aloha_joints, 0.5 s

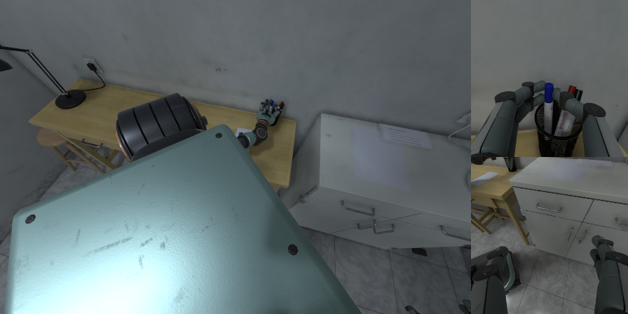R joints -1 46 89 96 -67 13, 497 -328 147, 37 70 -61, 90 -44 3, 126, tips 0 -75 146, 12 74 147, -12 74 147. L joints 0 23 74 94 33 24, 580 547 131, 79 61 -4, 61 -79 -2, 7, tips 0 12 144, 12 -13 146, -12 -13 146. Torso joints 746. Camera 86 58 740, 25 44 -86, 87 -50 0
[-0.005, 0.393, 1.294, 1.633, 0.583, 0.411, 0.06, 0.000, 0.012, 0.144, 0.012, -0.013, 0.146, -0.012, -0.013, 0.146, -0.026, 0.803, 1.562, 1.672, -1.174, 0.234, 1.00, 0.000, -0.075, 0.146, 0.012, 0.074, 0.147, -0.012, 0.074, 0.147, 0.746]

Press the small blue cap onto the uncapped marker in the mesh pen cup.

[-0.010, 0.397, 1.306, 1.648, 0.585, 0.396, 0.00, 0.000, -0.018, 0.127, 0.012, 0.012, 0.134, -0.012, 0.011, 0.134, -0.026, 0.801, 1.560, 1.671, -1.174, 0.232, 1.00, 0.000, -0.075, 0.146, 0.012, 0.074, 0.147, -0.012, 0.074, 0.147, 0.746]
